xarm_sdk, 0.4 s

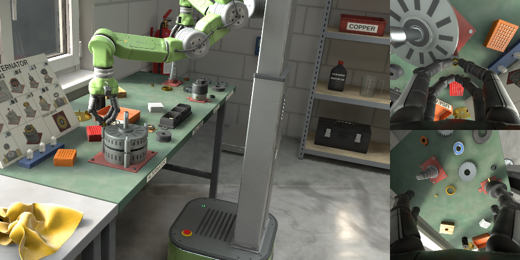R 398 -412 242, 0 0 -100, -87 49 0, 126, tips 19 -83 141, 18 82 142, -18 83 142, -18 -83 141. L 364 475 114, 0 0 -100, 80 60 0, 8, tips 18 12 146, 18 -12 146, -18 -5 146, -18 5 145. Base. Camera -297 1672 614, 26 -90 -36, -95 -30 8
right.set_servo_cartesian([397.6, -411.8, 241.6, -179.9, 0.2, -119.1])
right.set_gripper_position(850)
right.move_thumb(18.8, -82.6, 140.9)
right.move_index(18.4, 82.5, 141.6)
right.move_middle(-18.4, 82.7, 141.5)
right.move_ring(-18.4, -82.7, 140.9)
left.set_servo_cartesian([364.3, 474.5, 113.9, 179.9, 0.1, 126.9])
left.set_gripper_position(51)
left.move_thumb(18.4, 11.7, 146.1)
left.move_index(18.4, -11.8, 145.7)
left.move_middle(-18.4, -5.1, 145.7)
left.move_ring(-18.4, 5.5, 145.4)
base.move(0.0, 0.0, 0.0)

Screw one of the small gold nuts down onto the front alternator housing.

right.set_servo_cartesian([397.4, -411.9, 241.7, -179.9, 0.2, -119.1])
right.move_thumb(18.8, -83.3, 140.5)
right.move_index(18.4, 82.5, 141.5)
right.move_middle(-18.4, 83.4, 141.7)
right.move_ring(-18.4, -83.7, 141.2)
left.set_servo_cartesian([364.8, 475.0, 114.2, 180.0, 0.1, 131.3])
left.set_gripper_position(79)
left.move_thumb(18.4, 14.2, 145.9)
left.move_index(18.4, -13.5, 145.8)
left.move_middle(-18.4, -8.0, 145.7)
left.move_ring(-18.4, 8.1, 145.5)
base.move(-0.1, 0.1, 0.0)
